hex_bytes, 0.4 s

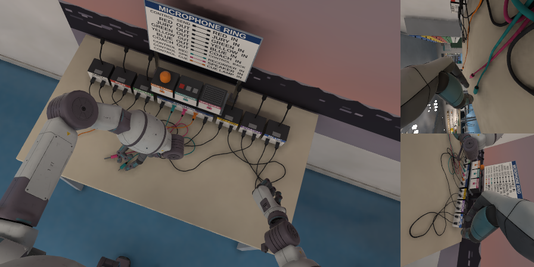R 361 1263 235, 54 70 46, -65 0 76, 11, tips 21 35 153, 23 80 155, 9 54 92. L -222 1437 373, -60 58 -55, 73 10 -68, 11, tips 21 -36 153, 23 -81 155, 9 -54 93. Base. Camera 1477, 7 94 34, 100 -7 0

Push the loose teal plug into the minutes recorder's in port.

800800800800800800E888008008008008008008008008008257FA81F7F57FF7F8E6C800800800800800800800800800800800800
